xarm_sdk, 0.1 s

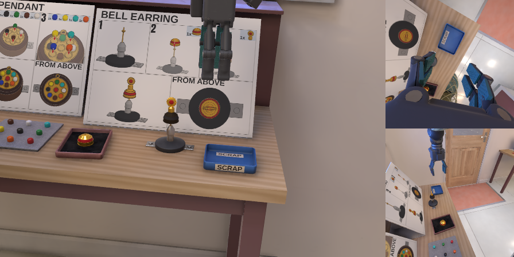R 753 -100 213, 1 -1 -100, -27 -96 0, 72. Camera 454 -835 425, 31 86 -40, 95 -32 5
arm.set_servo_cartesian([752.9, -99.6, 213.3, 179.7, -0.4, -15.8])
arm.set_gripper_position(546)

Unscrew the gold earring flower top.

arm.set_servo_cartesian([733.2, -64.7, 197.1, 179.7, -0.4, -19.3])
